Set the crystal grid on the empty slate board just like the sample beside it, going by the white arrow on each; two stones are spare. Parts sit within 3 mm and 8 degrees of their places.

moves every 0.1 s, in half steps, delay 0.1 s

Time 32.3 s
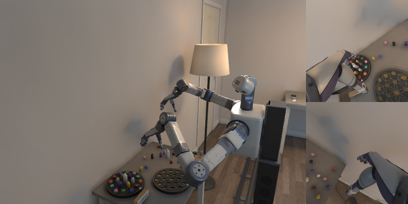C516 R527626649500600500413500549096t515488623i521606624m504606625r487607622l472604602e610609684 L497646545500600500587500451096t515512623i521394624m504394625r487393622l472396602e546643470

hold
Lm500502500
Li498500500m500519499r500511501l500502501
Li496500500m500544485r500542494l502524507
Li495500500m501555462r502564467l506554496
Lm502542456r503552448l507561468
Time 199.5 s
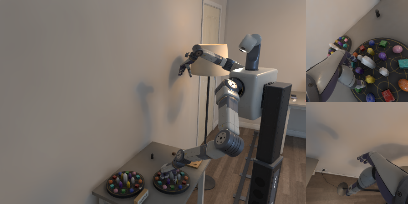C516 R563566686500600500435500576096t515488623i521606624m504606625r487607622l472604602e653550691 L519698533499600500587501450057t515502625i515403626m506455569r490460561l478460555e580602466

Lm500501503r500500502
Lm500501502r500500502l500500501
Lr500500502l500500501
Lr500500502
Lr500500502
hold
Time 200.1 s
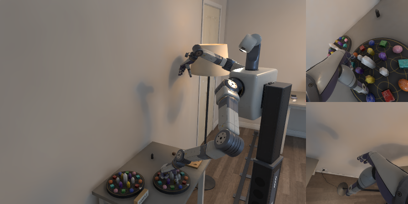C516 R563566686500600500435500576096t515488623i521606624m504606625r487607622l472604602e653550691 L519698533499600500587501450071t515512623i516395624m506457574r490460565l478461559e580602466

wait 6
L500492500
L500478500
L500456500
L500432500
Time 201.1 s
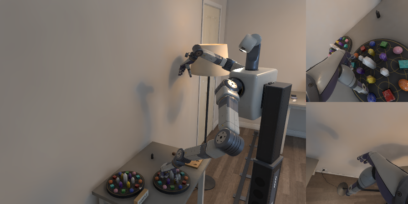C516 R563566686500600500435500576096t515488623i521606624m504606625r487607622l472604602e653550691 L519696533499600500587501450071t515512623i516395624m506457574r490460566l478461559e580601466

L500412500
L501398503e507440475
L516398503e554474480
L538404503e604510486
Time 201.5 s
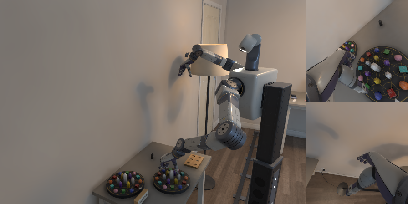C516 R563566686500600500435500576096t515488623i521606624m504606625r487607622l472604602e653550691 L519678533499600500587501450071t515512623i516395624m506457574r490460566l479461559e579591461

L567422505e634532497
L597444507e655540515
L613468510e667540532
L615488511e675536550
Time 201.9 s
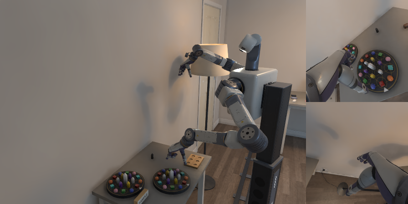C516 R563566686500600500435500576096t515488623i521606624m504606625r487607622l472604602e653550691 L533664534499600500587501450071t515512623i516395624m506457574r490460566l479461559e602594460

L598498510503500499500e650526561
L570502509e614514554
L540500504e567506536
L515502500
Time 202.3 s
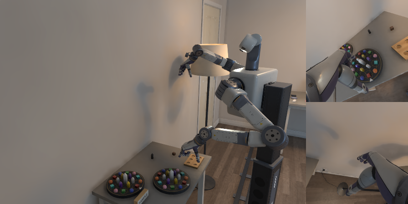C516 R564566686500600500435500576096t515488623i521606624m504606625r487607622l472604602e653550691 L550663536499600500587501450071t515512623i516395624m506457574r490460566l479461559e632600470

L503502499
hold
hold
hold
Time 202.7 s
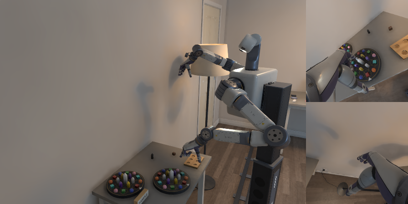C516 R563566686500600500435500576096t515488623i521606624m504606625r487607622l472604602e653550691 L551664536499600501587501450071t515512623i516395624m506457574r490460566l479461559e635600472

hold
hold
hold
hold
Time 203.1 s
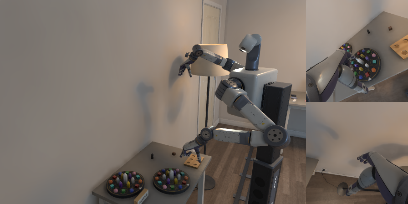C516 R563566686500600500435500576096t515488623i521606624m504606625r487607622l472604602e653550691 L551663536499600501587501450071t515512623i516395624m506457574r490460566l479461559e635600472

hold
hold
hold
hold
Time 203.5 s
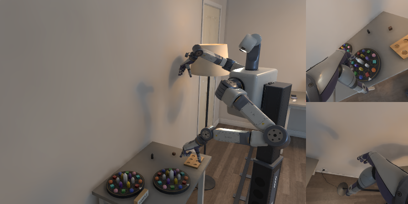C516 R563566686500600500435500576096t515488623i521606624m504606625r487607622l472604602e653550691 L551663536499600501587501450071t515512623i516395624m506457574r490460566l479461559e635600472

hold
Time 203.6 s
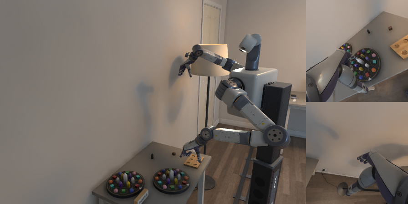C516 R563566686500600500435500576096t515488623i521606624m504606625r487607622l472604602e653550691 L551663536499600501587501450071t515512623i516395624m506457574r490460566l479461559e635600472

hold
hold
hold
hold
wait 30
done
